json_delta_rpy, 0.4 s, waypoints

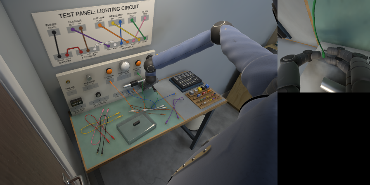R 834 -464 70, 47 -44 -77, 30 90 -33, 13, tips 0 -19 159, 15 17 160, -15 17 160. Base. Camera 110 247 912, 57 -47 -68, -62 -79 3

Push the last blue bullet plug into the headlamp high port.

{"arm": {"position": {"x": -2.3, "y": 1.5, "z": 2.3}, "rotation": {"roll": 0.0, "pitch": -0.1, "yaw": 0.0}, "grip": 0.10, "thumb": {"thumb_x": 0.0, "thumb_y": -0.8, "thumb_z": -0.4}, "index": {"index_x": 0.0, "index_y": 0.3, "index_z": 0.4}, "middle": {"middle_x": 0.0, "middle_y": 1.3, "middle_z": 0.1}}, "base": {"forward": -0.1, "left": 0.0, "turn_left": 0.0}}
